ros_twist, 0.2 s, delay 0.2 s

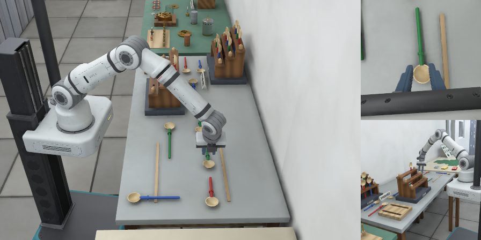R 649 -88 918, -7 35 -93, 98 18 -1, 30. Base. Camera 722 -1274 1969, -12 79 -60, 99 16 0

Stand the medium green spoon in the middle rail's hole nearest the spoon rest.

twist: {linear: {x: -0.003, y: 0.031, z: -0.092}, angular: {x: 0.01, y: -0.05, z: 0.00}}
gripper: {position: 0.030}
cmd_vel: {linear: {x: 0.000, y: 0.000}, angular: {z: 0.00}}
